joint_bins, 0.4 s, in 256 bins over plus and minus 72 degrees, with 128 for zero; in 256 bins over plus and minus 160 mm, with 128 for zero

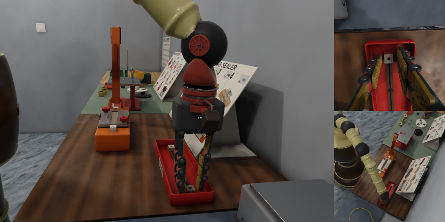R joints 50 56 25 51 0 48 -120, 516 -573 36, 0 1 -100, -94 35 0, 30. Torso joints 259. Base. Camera 242 -908 312, 50 82 -28, 86 -51 5

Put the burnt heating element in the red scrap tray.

129 115 128 136 128 132 127 134 128 128 128 128
